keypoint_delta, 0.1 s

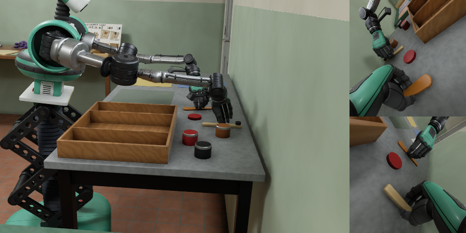R 203 469 1342, 30 95 3, 1 -4 100, 17, tips 15 31 124, 21 63 125, 4 63 125, -13 56 121, -28 59 109. L 118 468 1569, 15 99 -2, -19 5 98, 22, tips 14 -26 125, 21 -65 125, 4 -63 124, -12 -59 122, -28 -61 109. Base. Camera 1325, 1 32 95, 100 -3 0

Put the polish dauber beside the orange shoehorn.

R500500500501500515500501485t500518494i500491497m501494498r500500501l500501500 L500501500503499485498501515t501489498i500508498m500501500r500500500l500500500 B500500500
